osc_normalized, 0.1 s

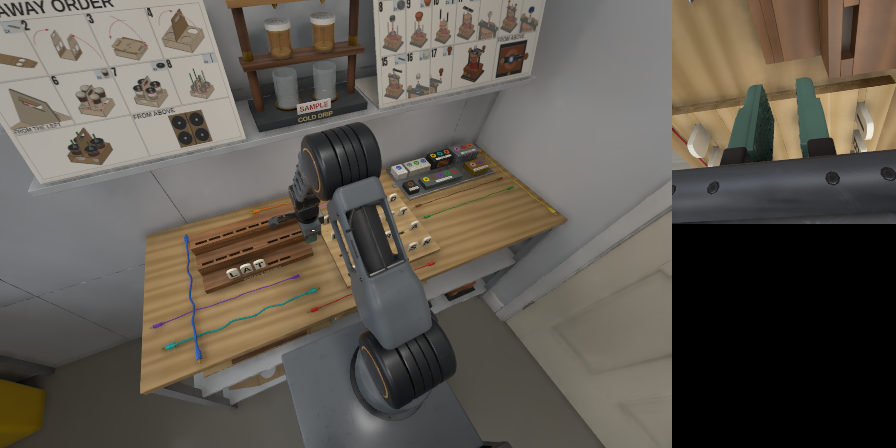R 512 23 100, 0 1 -100, 100 2 0, 21. Base. Camera 9 138 804, 57 -24 -79, -38 -92 0

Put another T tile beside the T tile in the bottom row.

[0.008, -0.146, 0.004, 0.000, 0.000, 0.000, 0.55, 0.000, 0.000, 0.000]
